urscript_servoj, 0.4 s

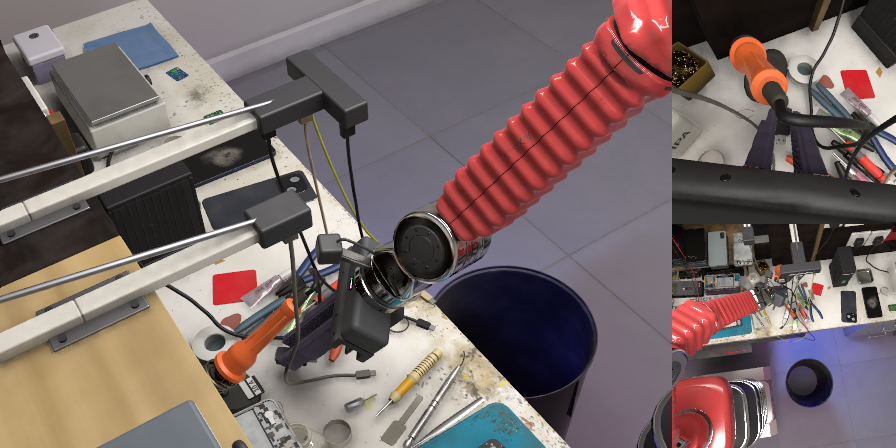R joints -53 36 109 -140 5 -41, 455 554 806, 42 47 -77, 78 -62 5, 19. Camera -145 798 1632, 64 -33 -70, -52 -85 -7
servoj([-0.9267, 0.6213, 1.8973, -2.4454, 0.0855, -0.7081])
rq_move(218)

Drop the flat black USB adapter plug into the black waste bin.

servoj([-0.9184, 0.3916, 2.1291, -2.4697, 0.0484, -0.6507])
rq_move(254)
